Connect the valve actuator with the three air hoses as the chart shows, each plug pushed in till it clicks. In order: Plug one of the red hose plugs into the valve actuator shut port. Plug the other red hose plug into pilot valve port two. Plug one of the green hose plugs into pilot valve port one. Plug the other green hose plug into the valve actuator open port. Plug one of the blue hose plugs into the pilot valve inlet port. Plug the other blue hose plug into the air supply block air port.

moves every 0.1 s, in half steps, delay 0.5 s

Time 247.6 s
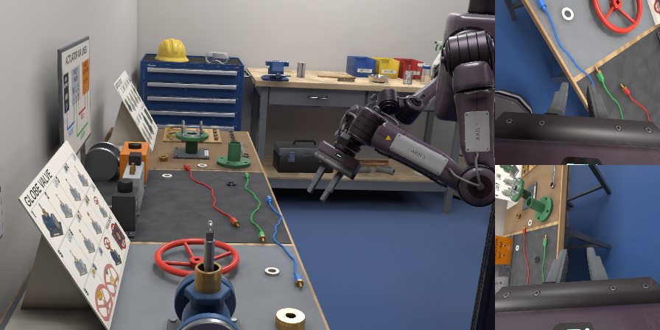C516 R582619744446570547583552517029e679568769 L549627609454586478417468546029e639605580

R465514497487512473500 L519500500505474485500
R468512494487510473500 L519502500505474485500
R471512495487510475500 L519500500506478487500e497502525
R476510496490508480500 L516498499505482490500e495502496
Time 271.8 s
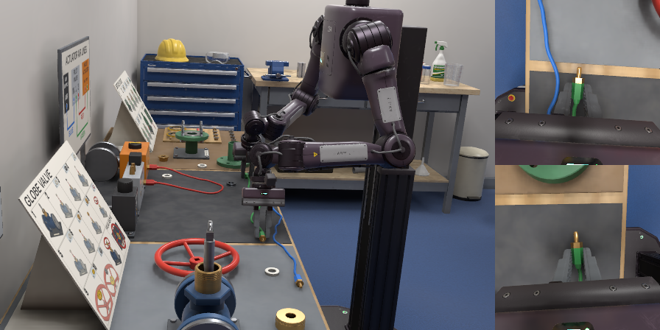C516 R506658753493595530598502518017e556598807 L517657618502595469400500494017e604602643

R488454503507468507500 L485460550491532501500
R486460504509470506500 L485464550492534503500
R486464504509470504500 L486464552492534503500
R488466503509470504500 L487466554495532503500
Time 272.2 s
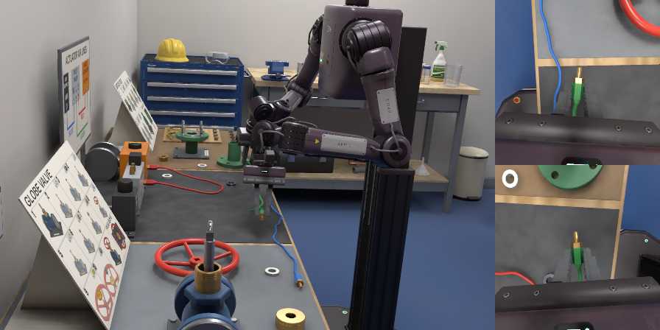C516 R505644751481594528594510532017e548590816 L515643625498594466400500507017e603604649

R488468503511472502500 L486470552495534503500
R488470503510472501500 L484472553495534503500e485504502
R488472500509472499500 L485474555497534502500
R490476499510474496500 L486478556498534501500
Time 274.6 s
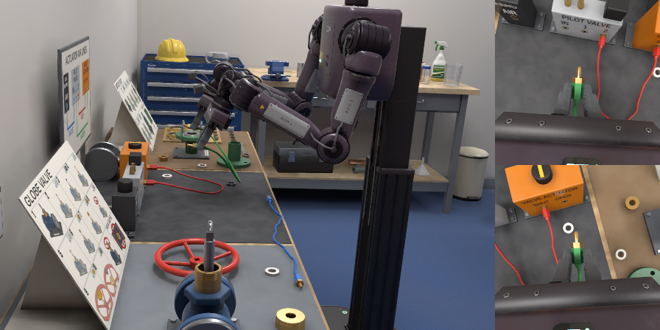C516 R451620748457590502505500600017e547603783 L460619678458590492483500598017e558603661

R478574495500494496500 L477584493502504492500
R482554495501496497500 L483566492
R488534496500498500500 L490544495
R494516499 L497522495
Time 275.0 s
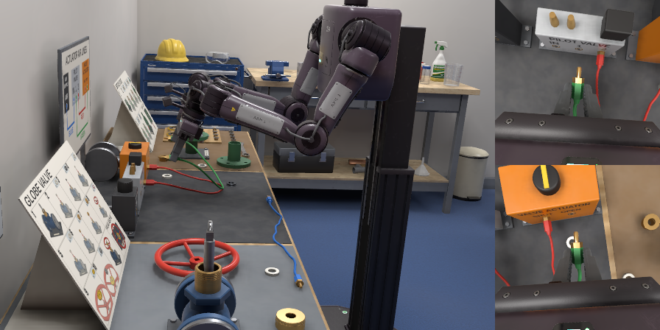C516 R440634746466594499495499600017e543602768 L447632677464593496488500599017e545597653

L502506496
hold
hold
R500498500 L500498500
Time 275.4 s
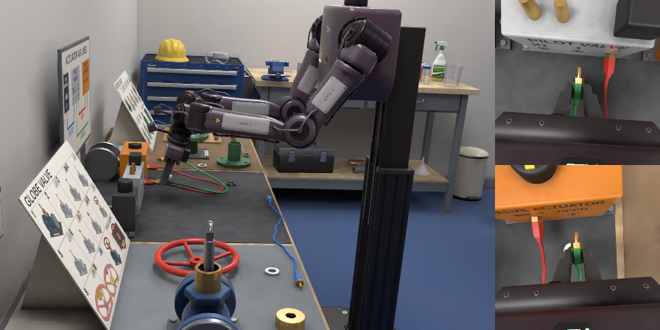C516 R435650746470595497490500600017e541600763 L441649676470595498491499600017e541593649

R487496499 L490498499
R475496497 L480500498497498499500
R476496499 L482500497
R483498499 L485498498500500500500
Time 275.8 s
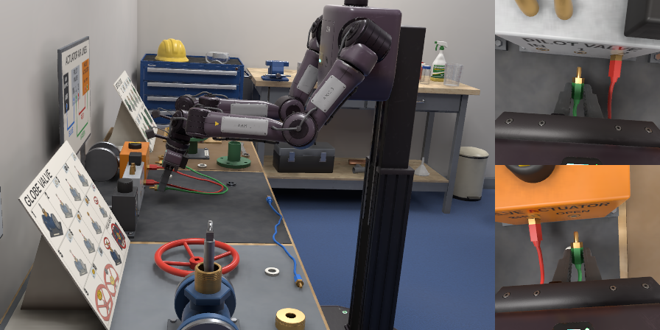C516 R435650745469595497490500600017e541600762 L441650675469595498491499600017e541593649

R489498498 L489496498
R490496499 L490496499
R493496500 L494498499
hold
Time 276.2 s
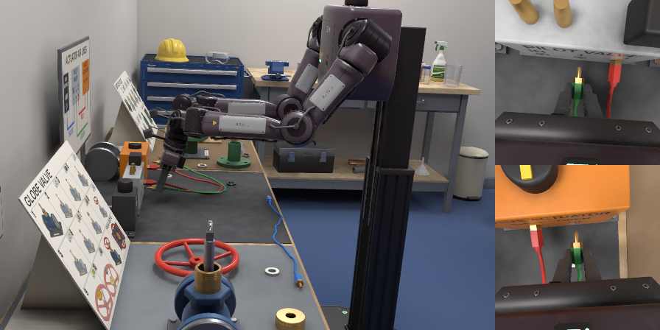C516 R431650745469595497490500600017e536598761 L438650675470595496490501599017e537591649

hold
hold
R491496501 L493498500
R483496499 L485498498
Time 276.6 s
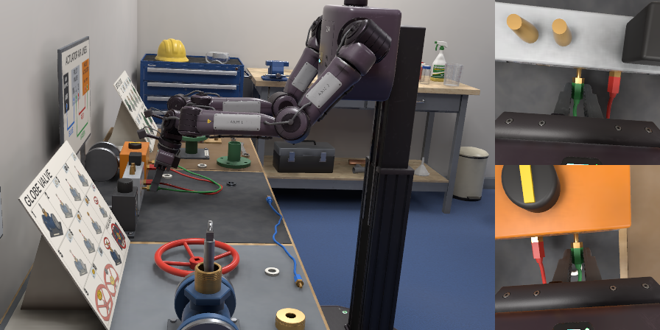C516 R428650745470595497490500599017e534596761 L435650675470595497490500600017e535589650

R476496499 L480498498
R476496499 L477498498
R476498499 L477498498
R471498499 L475500497
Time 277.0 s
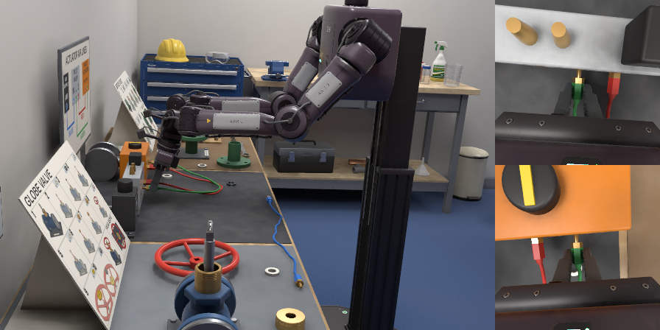C516 R428650745470595497490500600017e533596761 L434650675470595497490500600017e534588650

R473498498 L475500497
hold
R488496500 L490498499
R496496500 L498498501
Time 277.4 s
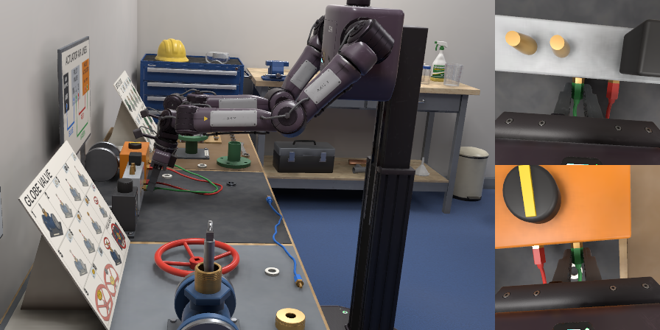C516 R426650745471596497490500600017e529593760 L433650675471596497491501600017e531585652

R501496502 L504498500
R506496501 L510498501
R506496501
R506496501
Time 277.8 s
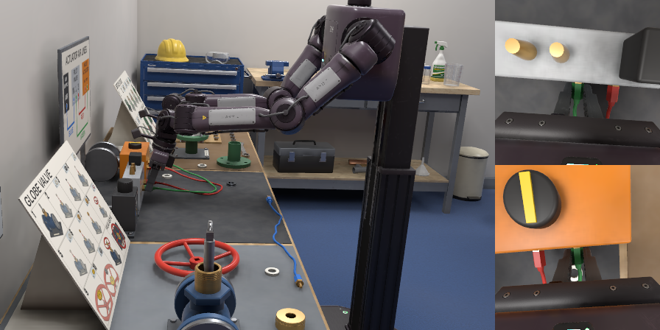C516 R425650744471596497490500600017e529593760 L432650674471596497490501600017e530585652

hold
hold
hold
R500496500500500500515 L503498501500500500515
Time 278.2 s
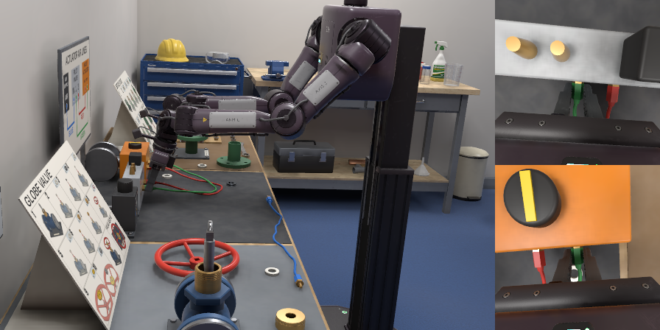C516 R425650744470595497490500600017e531595760 L432650674470595497490500600017e533587651

R496496500 L500498500
R498494501 L500496500
R501492502 L504494500
hold
hold
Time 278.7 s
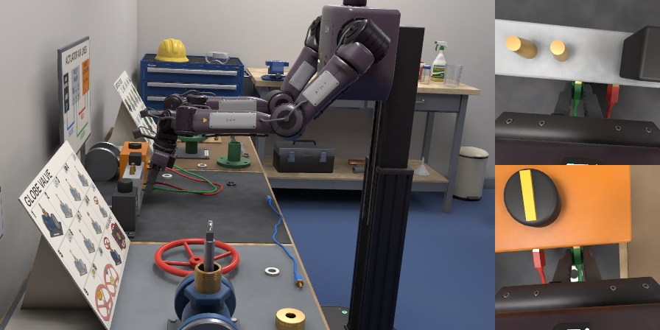C516 R425650744470595497490500600017e531595760 L432650674469595497490500600017e533587651

hold
hold
hold
hold
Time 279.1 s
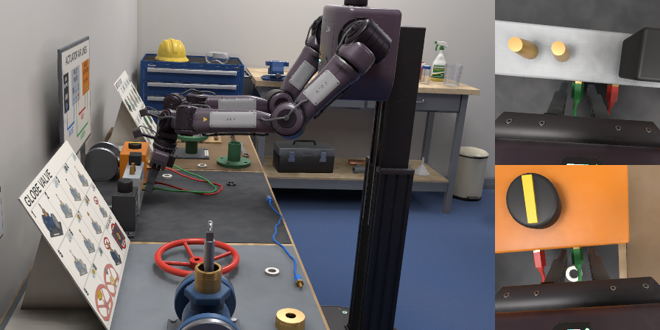C516 R425649745470595497490500600032e531595760 L432650674470595497490500599032e533587651

hold
R504498500
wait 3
R510488501 L513482501
R518474503500502500500 L527464502500498500500
R532460506499506503500 L549448495500488500500
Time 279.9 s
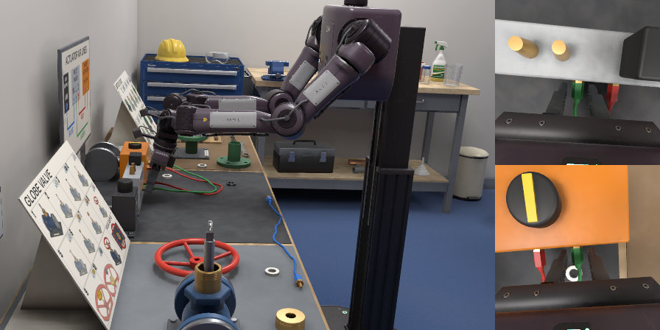C516 R425649745470595497490500600032e531595760 L432650674470595497490500600032e533587651

R545450507499508503500 L568440488500478500500
R560448509501516502500 L577446479500470500500
R569452511501524502500 L580460470500464500497
R574466512499528503500 L581476463499462498500
R577478513501528502497 L578488459499462498500
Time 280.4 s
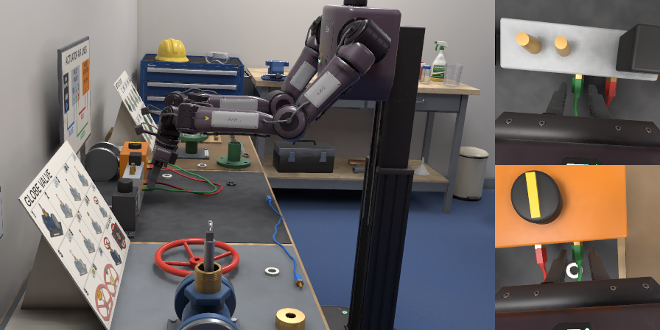C516 R427646745469595497491500600032e535597762 L436645674470595496488500599032e538591651

R579486512500528500500 L580494458499462498500
R578492514500530500500 L580494458499462498500
R578494514500530500500e505486578 L580494458500462500500e557514504
R578494514500530500500 L579496457500462500500
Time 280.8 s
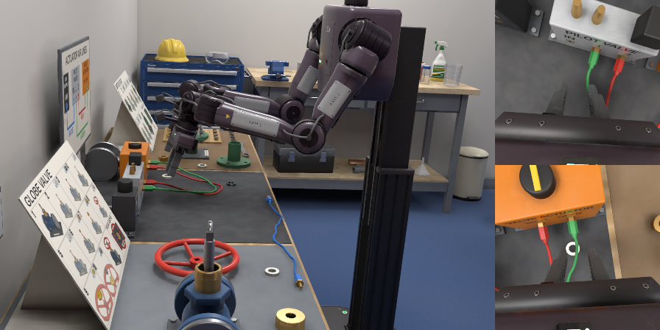C516 R441635747467594502505500600032e544602772 L453634669470595490465499594032e552601655

R578494514500530500500 L579496457499462498500
R578496514503530501500 L579496457499462498500
R578494514501530502500 L580494458500464500500
R578494514499530503500 L580494458500464500500
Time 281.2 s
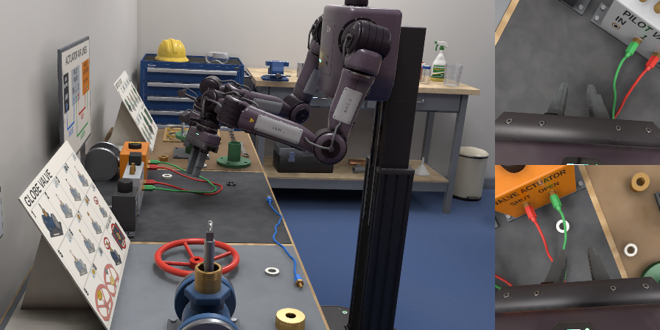C516 R458633749467594509527500596031e548602789 L470633660475595482440500580029e567605656

R578494514499530503500 L580496458500464500500
R576494515499528506500 L579496457500464500500
R576494515497528507500 L577494458501464502500e558494513
R578494514497526507500 L578494459501464502500
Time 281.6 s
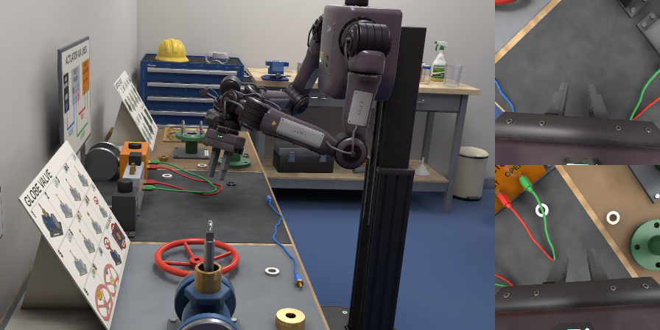C516 R475632752469593517547500588029e547594807 L487632650481595475420500560029e581607655

R577494513494526506500 L580494458500462500500
R577494513494526506500 L580494458500462500500
R573494510493524504500 L577496460502464499500
R566494510492522503500 L571496462501466497500
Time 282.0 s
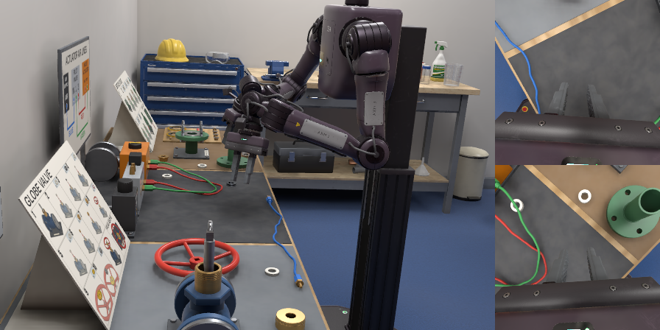C516 R492630755469593522565504576029e545585820 L504631641488595471407499536029e596606656

R550496508496518500500 L556496469499474498500
R531498504499512498500 L539496480499482498500
R515498502499506498500 L521498489499490498500
hold
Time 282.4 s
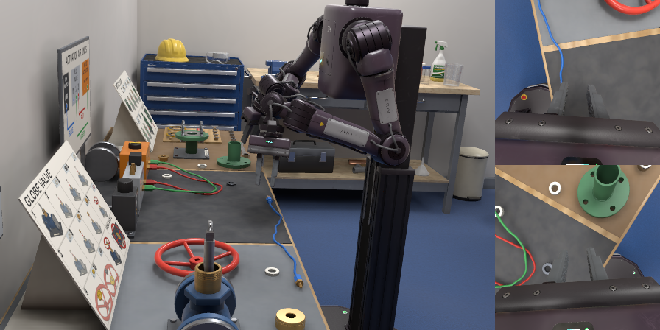C516 R511629758469592524580511560029e546576828 L524629631497595470400498505029e609603660

hold
hold
hold
hold
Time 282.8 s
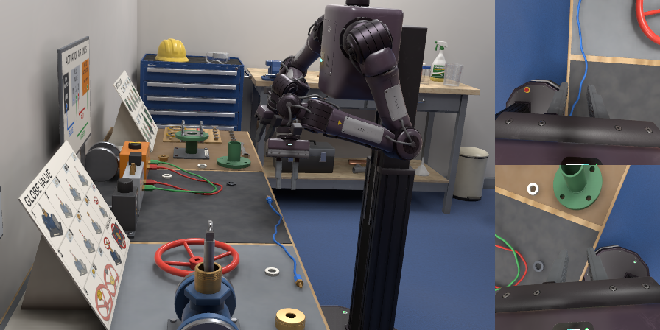C516 R518629760472593525585512552029e547574831 L532629627502595470400499490029e614601663

R503500498
hold
R502500499
hold
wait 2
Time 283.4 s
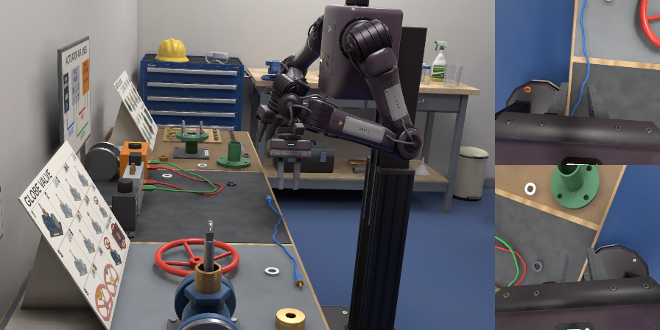C516 R518629760472593525585512551029e547574831 L533629626502595469401499490029e614601662

Re508506497
Re525512498
Re535516499
Re537516498
Re538516497
Re537516495
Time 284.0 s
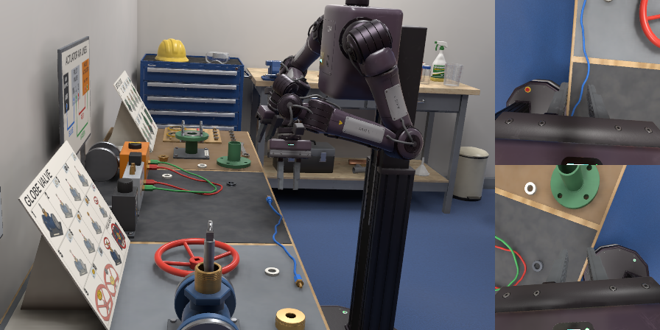C516 R518629760472593525585512551029e547574831 L533629626502595469401499490029e614601662

Re536516494
Re529512493
hold
hold
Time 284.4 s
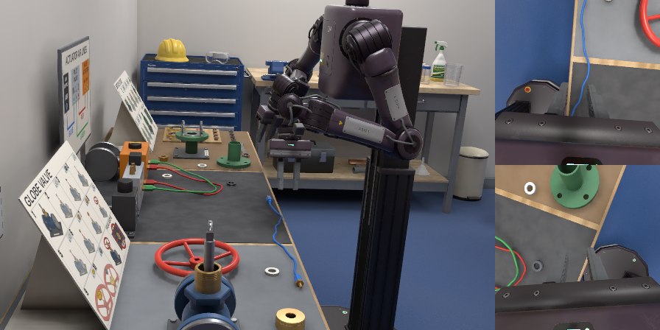C516 R518629760472593525585512551029e555577831 L533629626502595469401499490029e614601662

hold
B500503500
B500512500
B500524500
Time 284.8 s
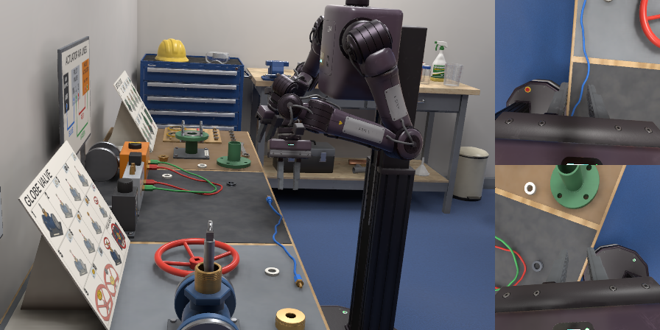C516 R518629760472593525585512551029e561580830 L533629626502595469401499490029e614601662

B500535499
B500545499
B499553499
B499558499
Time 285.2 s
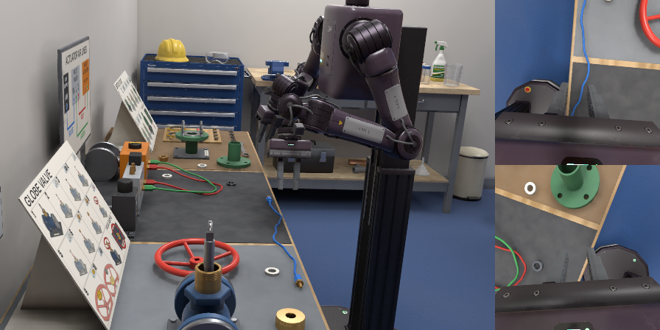C516 R518629759472593525585512551029e561580828 L533628625503595469401499490029e614601660

B500560499
B500561499
B500559499
B500554499
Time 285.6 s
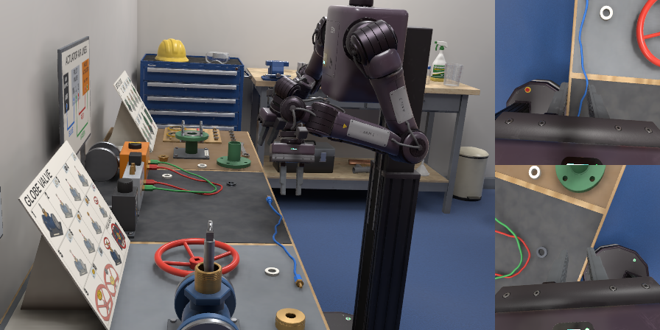C516 R521629739472593525585512551029e563580809 L535629606502595469400499490029e616601642

B499548500
B499540500
B500530499
B500519499
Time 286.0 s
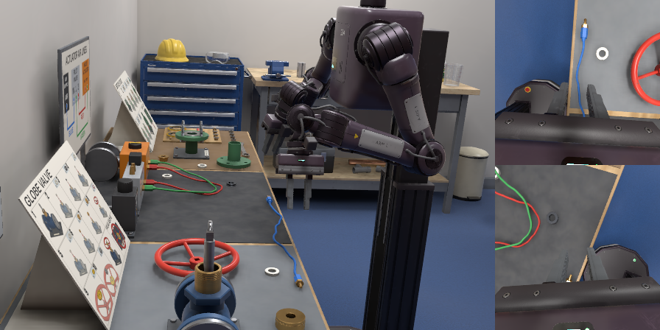C516 R523629716472593525585512551029e567580783 L537629583502595469400499491029e619601615

B500508500
hold
hold
hold
